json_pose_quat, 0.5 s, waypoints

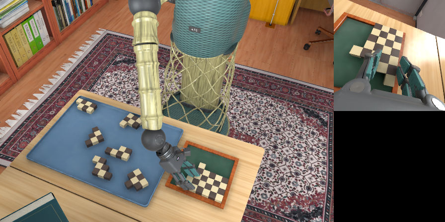R 875 224 49, 2 66 -75, 100 -2 1, 50. Camera 1443 337 1057, -63 -24 -74, -37 93 2
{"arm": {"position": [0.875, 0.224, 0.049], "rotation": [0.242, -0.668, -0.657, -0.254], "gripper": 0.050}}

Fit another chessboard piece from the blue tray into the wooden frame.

{"arm": {"position": [0.876, 0.226, 0.048], "rotation": [0.241, -0.668, -0.657, -0.253], "gripper": 0.065}}
